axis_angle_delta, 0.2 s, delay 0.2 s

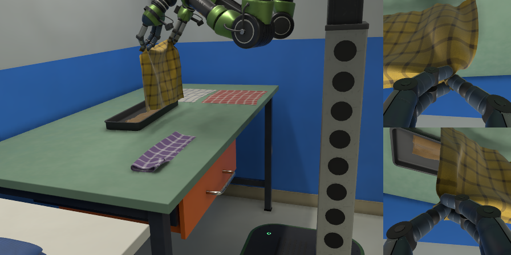R 555 -113 1121, 46 20 -87, -46 88 -4, 0, tips 0 -4 144, 12 0 146, -12 6 147. L 556 117 1118, 47 -20 -86, 32 95 -5, 0, tips 0 10 145, 12 -2 147, -12 -2 146. Base. Camera -120 1336 1204, 37 -88 -28, -93 -37 -5

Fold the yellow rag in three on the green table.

right position: -0.3 -0.2 0.1; rotation: 0.66 -0.70 -0.27 0.1; gripper: 0.0; thumb: 0.0 1.3 -0.7; index: 0.0 -1.0 -0.5; middle: 0.0 -1.3 -0.6
left position: -0.3 -0.2 0.2; rotation: 0.44 -0.89 -0.16 0.2; thumb: 0.0 -1.4 -0.6; index: 0.0 1.2 -0.6; middle: 0.0 0.9 -0.4
base: 0.0 0.0 0.0
